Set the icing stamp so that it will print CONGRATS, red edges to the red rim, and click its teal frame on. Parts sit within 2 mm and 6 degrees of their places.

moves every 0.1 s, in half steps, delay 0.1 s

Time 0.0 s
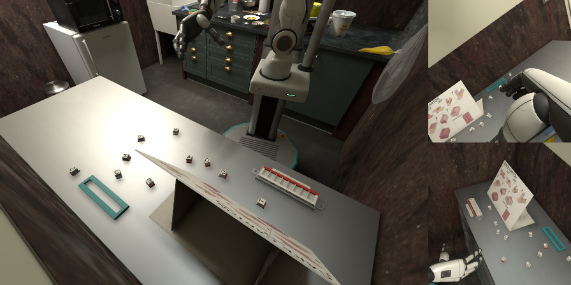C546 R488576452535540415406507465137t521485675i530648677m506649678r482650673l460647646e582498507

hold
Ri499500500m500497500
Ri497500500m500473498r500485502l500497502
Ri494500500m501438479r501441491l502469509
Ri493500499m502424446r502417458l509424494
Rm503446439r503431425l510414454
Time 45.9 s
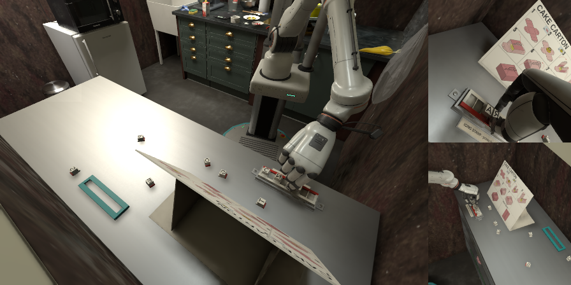C546 R562635335484598506441495420004t522549676i523585678m509564589r486561580l469559572e586519449

hold
hold
Rt501507498i500493498
R498500503498502499500t501500500i500499500
Rt500499500i500501500
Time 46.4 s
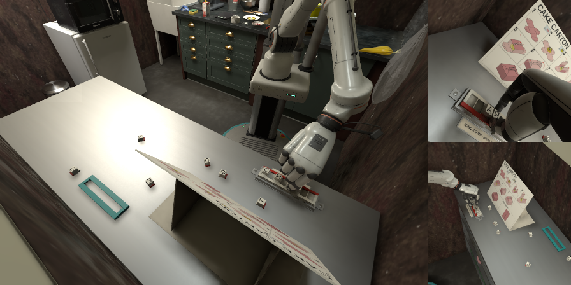C546 R562635335484598507440496420005t522549676i522585678m509564589r486561580l469559572e586520449

Rt500499500i500502500
Rt500498500i500502500
R499494502t500498500i500503500
R499486502t500491500i499510500m500499506r500497504l500500503
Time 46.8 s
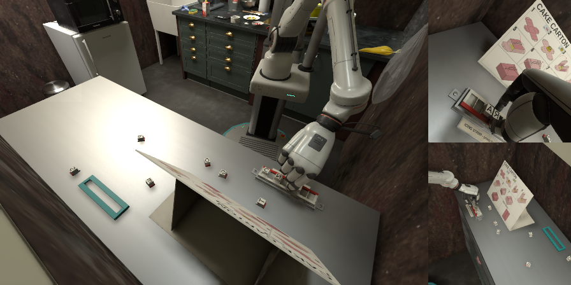C546 R562635335484599506440495420008t522546677i523587678m509564589r486561580l469559572e586520449

R499474502t500489500i499511500r500496505l500498505
R495460504498508496500m500499511r500497509l501496506
R489452507494520494500r500499507l501498507
R474452512490538489500t500498500m500501505r500500506
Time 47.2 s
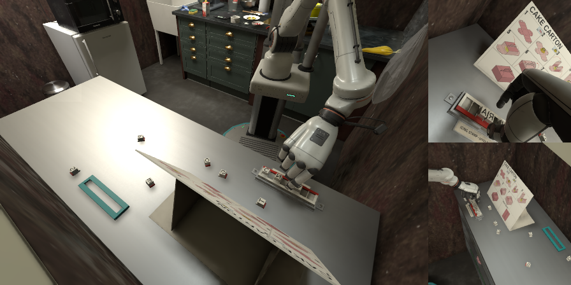C546 R562629336486599505436495423024t522536677i522599678m509562598r486557587l469556578e585518451

R459458518487552487500m500500503r500500503l500501504
R445468521484558488500m500500503r500500503l500500503
R441478525483558490500
R436484529482558491500m500500503r500500502l501499501
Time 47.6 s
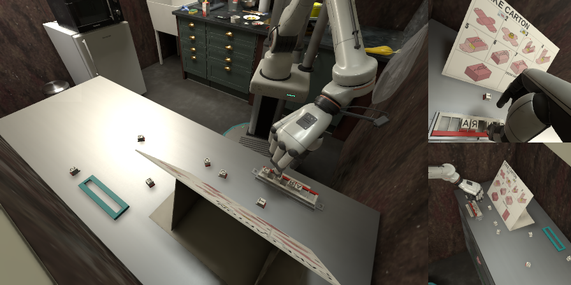C546 R553621339496600498411495454025t522534677i522599678m509562603r486557592l469556584e584516453

R436486529481558496500
R433490530480558498500
R433496530481558500500
R432498532482558503500
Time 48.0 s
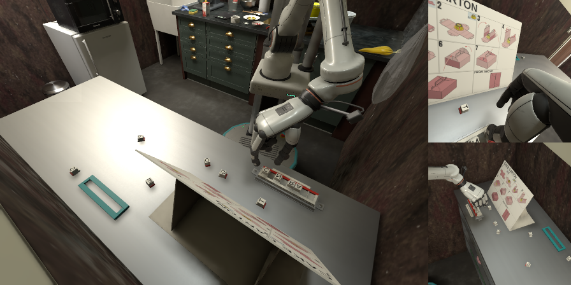C546 R539618344496599484400496497025t522534677i522599678m509562605r486557594l470555584e581515454

R436500529481558505500
R436502529480558507500
R438508530481558508500
R439510528482558510500
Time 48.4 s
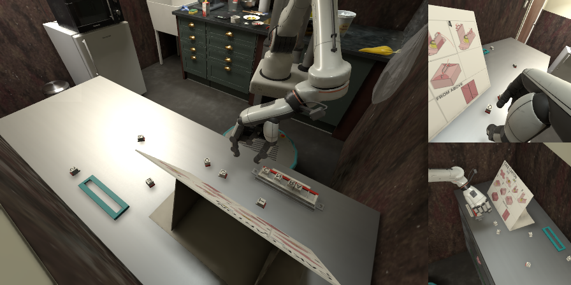C546 R524619349484595473409496541025t522534677i522599678m509562605r486557594l470555584e578518451

R440514527485558514500
R442518523486558515500
R444522523486558515500
R448528520487558518500
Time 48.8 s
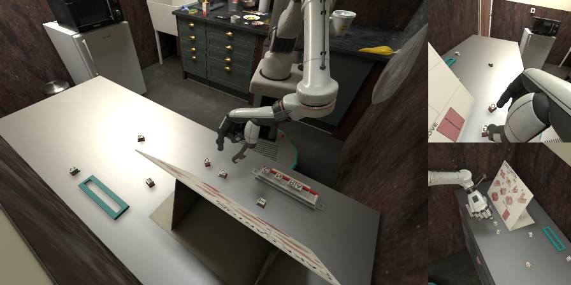C546 R511621355463589474436496576025t522534677i522599678m509562605r486557594l470555584e574525443

R455534517491556518500
R467540513495548516500
R476540509495538513500
R488532504497524510500
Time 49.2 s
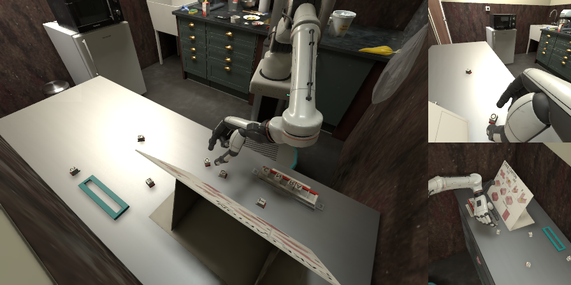C546 R501629358445582487470495595025t522534677i522599678m509562605r486557594l470555584e569542431

R496520502499514506500
R499510502
R499502502499502502500
hold
